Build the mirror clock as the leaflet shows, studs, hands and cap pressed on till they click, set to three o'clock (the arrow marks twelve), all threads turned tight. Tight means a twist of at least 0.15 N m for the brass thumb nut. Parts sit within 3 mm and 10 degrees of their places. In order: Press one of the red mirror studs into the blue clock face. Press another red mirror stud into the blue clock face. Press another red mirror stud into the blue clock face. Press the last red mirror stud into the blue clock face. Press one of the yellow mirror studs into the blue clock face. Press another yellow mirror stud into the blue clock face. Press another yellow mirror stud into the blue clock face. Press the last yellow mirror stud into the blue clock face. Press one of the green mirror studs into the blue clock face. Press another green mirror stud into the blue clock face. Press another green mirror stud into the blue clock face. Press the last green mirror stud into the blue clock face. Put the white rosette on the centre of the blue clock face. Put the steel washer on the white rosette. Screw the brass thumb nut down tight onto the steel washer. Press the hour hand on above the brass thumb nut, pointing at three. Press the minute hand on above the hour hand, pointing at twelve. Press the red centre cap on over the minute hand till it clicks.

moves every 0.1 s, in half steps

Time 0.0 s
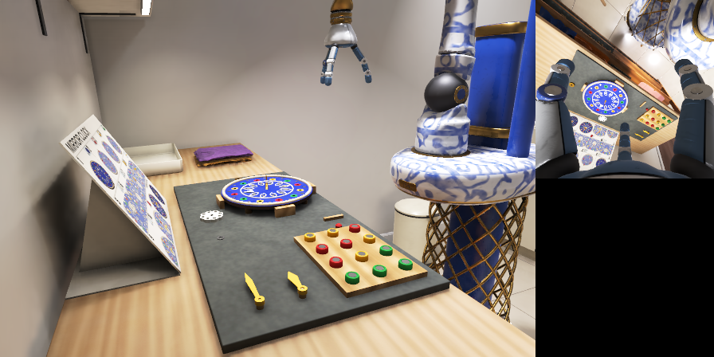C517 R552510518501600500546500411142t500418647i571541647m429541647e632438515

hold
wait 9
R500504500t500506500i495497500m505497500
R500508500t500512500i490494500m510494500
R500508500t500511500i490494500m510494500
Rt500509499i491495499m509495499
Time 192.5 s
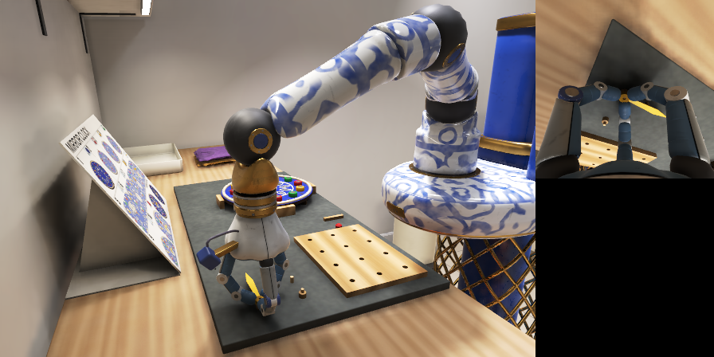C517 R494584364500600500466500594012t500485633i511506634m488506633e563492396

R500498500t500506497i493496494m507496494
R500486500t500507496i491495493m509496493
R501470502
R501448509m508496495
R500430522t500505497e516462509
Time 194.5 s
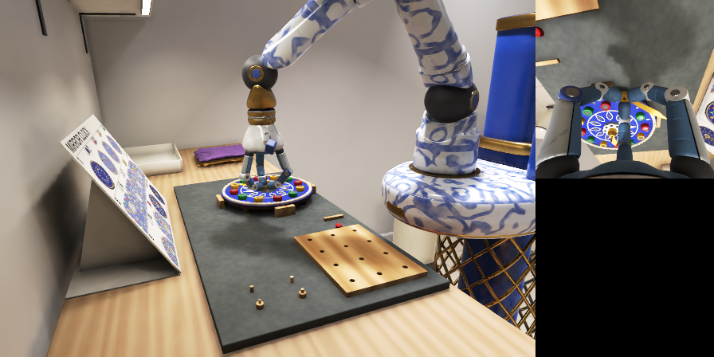C517 R496566443500600500404500528009t500487631i511506632m489506632e561456433

R501498610500462500500
R502500611500462500500
R501500610502462499500
R502502600503462501500
R502506585503462501500
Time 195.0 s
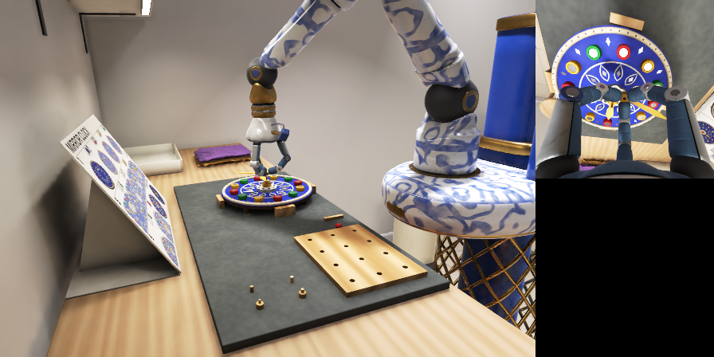C517 R496566472500600499400500493009t500487631i511506632m489506632e557454449

R501512562500462500500t500505498m508496494
R501514538500466500500
R499510517503478501500
hold
hold
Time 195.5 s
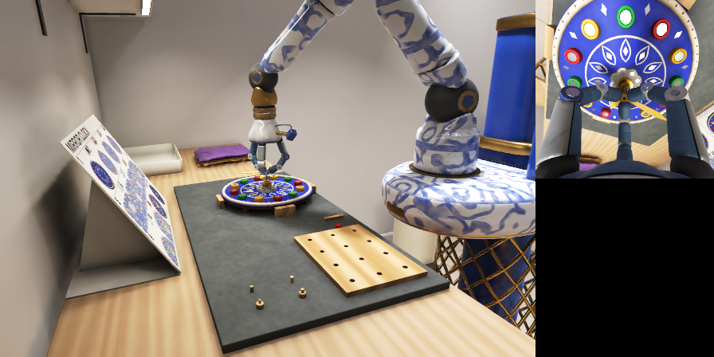C517 R497568481500600500405500470010t500487632i511506632m489506632e555455454

R500498500
Rt500504498i493496495m507497495
Rt500503498i494497496m506498496
R500500500501500497500
R497502499503498493500
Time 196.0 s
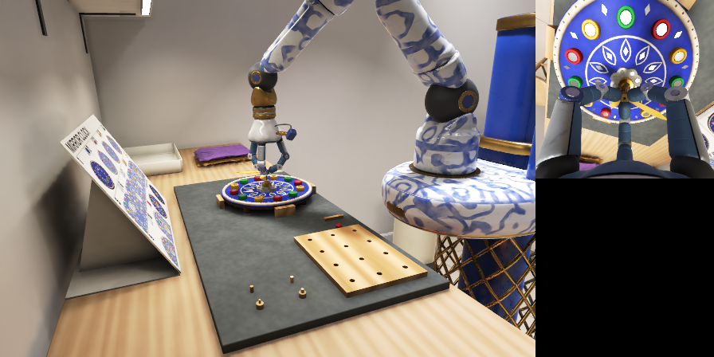C517 R496568481501600501405501470010t500487632i511506632m489506632e554455454

R496506498503496491500
R499508498505494489500e482518483
R500506500503496491500
R500506500
R500508500
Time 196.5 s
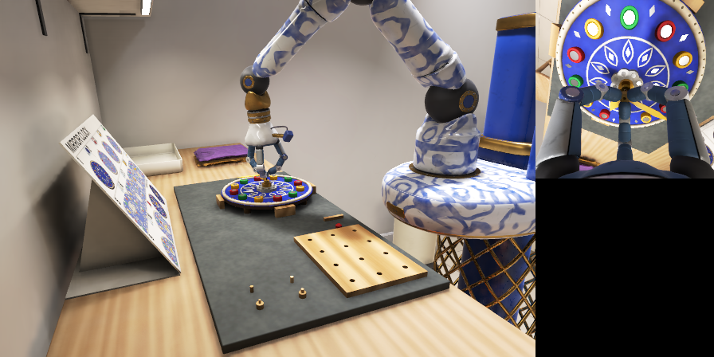C517 R496570481508600503406509467010t500487632i511506632m489506632e551459452

R500510500
R500512500
R500512500
R500510500
R500506500
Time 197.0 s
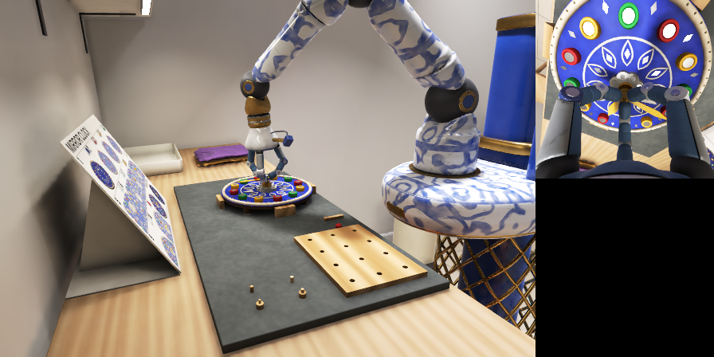C517 R496573481508600503406509467010t500487632i511506632m489506632e549460452

hold
R500500500t500504498i493496496m507497495
hold
hold
Ri493496495
hold
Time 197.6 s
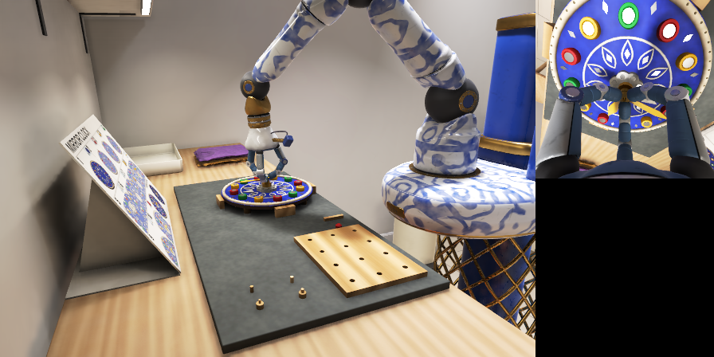C517 R496573481508600503406509467010t500487632i511506632m489506632e549460452

hold
Rt500506496i490495493m510495492
Rt500513491i482490484m518491484
Rt500519485i474485473m525486473
Rt500519485i474485472m526486472
hold
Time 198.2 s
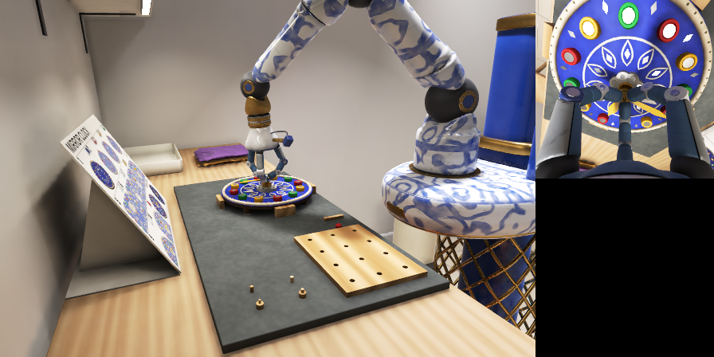C517 R496573481508600503406509467009t500487631i511506632m489507632e549460452

R500502500
hold
Rt500520483i472484469m527485470
Rt500522481i470483465m528484466
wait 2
R500502500500504500500
R500502500500510500500
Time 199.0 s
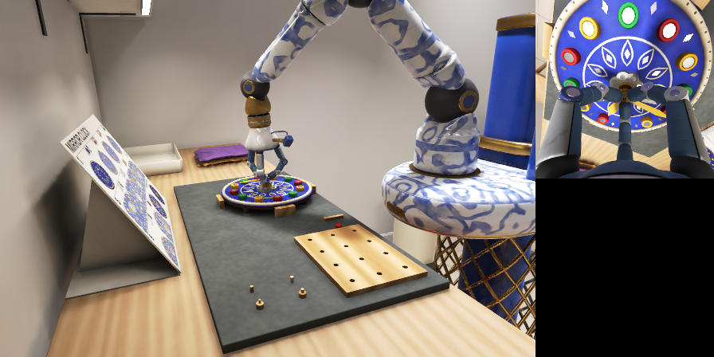C517 R496573481508600503406509468009t500488631i511506632m489507632e549460452

R500504500
R500508500
R500514500
R500518500
R500524500
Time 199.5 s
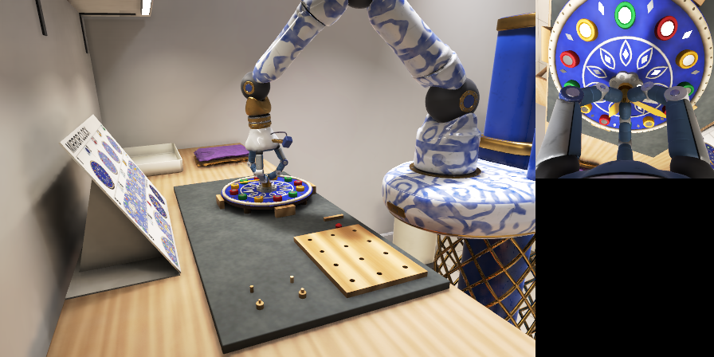C517 R496573481508600503405508471009t500488631i511506632m489507631e549460452

R500528500
R500528500t500522481m528483468
hold
hold
R500512500t500512492i482490486m517490487
R500500500t500501500i499499500m501500500
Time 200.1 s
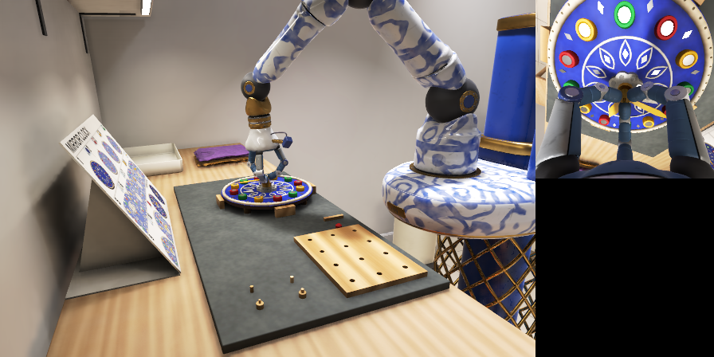C517 R496573481508600503405508471010t500487631i511506632m489506631e549460452

R500498500t500499500i500501500m500501500
R502498499t500498500i501501500m499501500
R500496500t500497499i502501499m498501499
R500494500t500500499i499499499m501499499
R500480500t500500499i501500500m499500500
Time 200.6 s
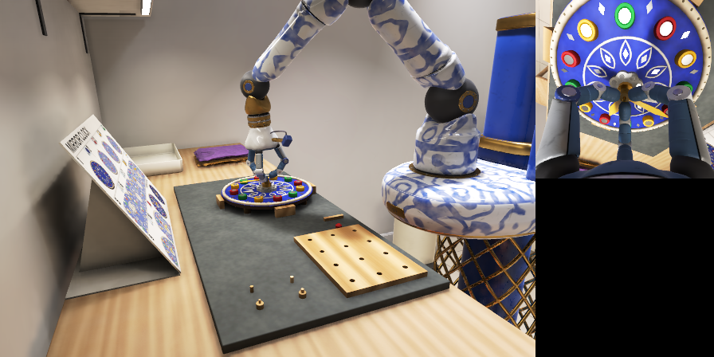C517 R496572481508600503405509471013t500485630i512507632m488507631e549460452

R504468495t500500501i502501501m498501501
R523470470t500498502i503502501
R545480441498496501500m498501501
R562490420496470501500
R569496413490444499500m499501501
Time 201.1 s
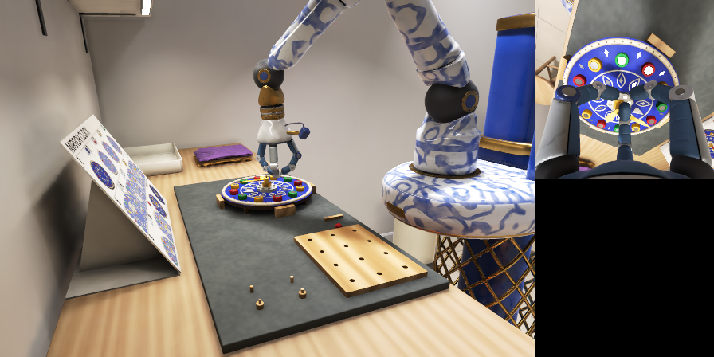C517 R506567468507600502410507458018t500483632i515508633m486508632e560452449

R571498412487430499500
R570498410486426500500
R571500409487426502500
R571502409488426503500
R570506410488426503500
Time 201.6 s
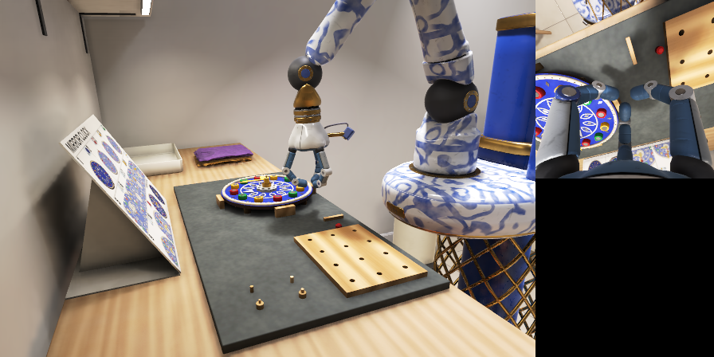C517 R525567444505600495456498410018t500483632i515508633m485509633e575444451

R567514414488428503500
R554536430487428506500
R539554447488426508500
R522554471488428508500e463516491
R508540490488434508500
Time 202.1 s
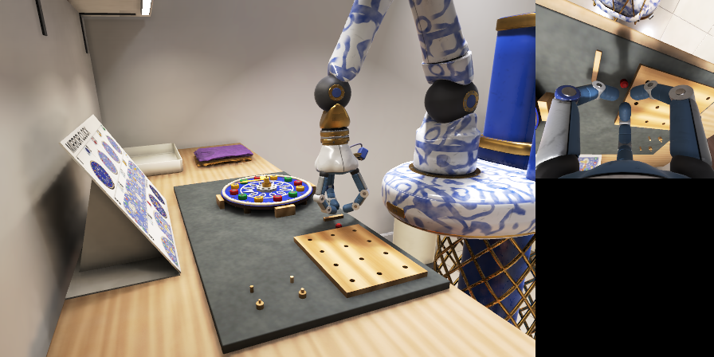C517 R536577429505599489522488403019t500483632i515508633m485509633e574445449

R502522499492456506500
hold
hold
hold
R498508501
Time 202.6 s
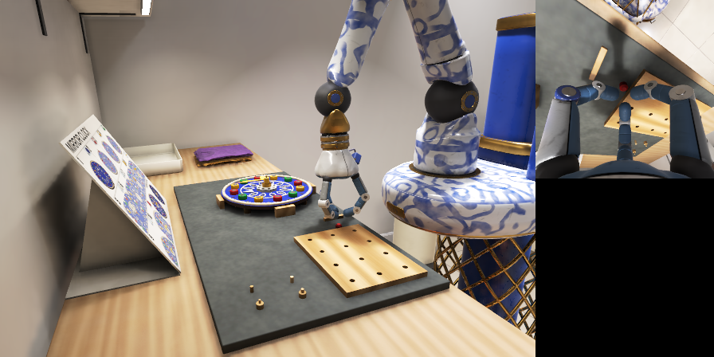C517 R536579429505599487535486407019t500483632i515508633m485509633e570446450

R500518500
R500524500
R500522500t500502501i497499500m502498500
R500516500t500505501i495498500m504497500
R500512500t500505500m504497500
